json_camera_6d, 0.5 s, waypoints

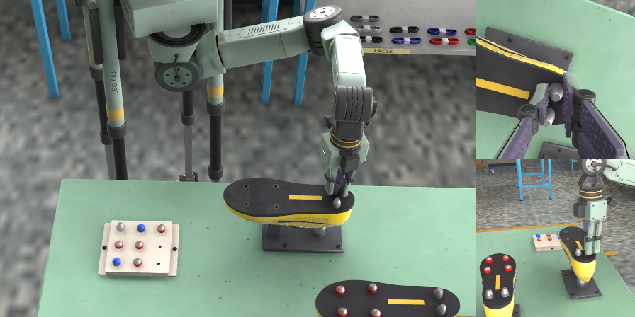R 208 57 1683, -3 65 76, 96 -19 21, 15. Base. Camera 1460, 4 -65 -76
{"arm": {"position": [0.208, 0.057, 1.683], "rotation": [-0.284, -0.732, 0.619, 0.958, -0.194, 0.210], "gripper": 0.015}, "base": [0.000, 0.000, 0.000]}

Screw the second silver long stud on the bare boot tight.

{"arm": {"position": [0.208, 0.057, 1.683], "rotation": [-0.918, -0.320, 0.234, 0.394, -0.688, 0.609], "gripper": 0.030}, "base": [0.000, 0.000, 0.000]}
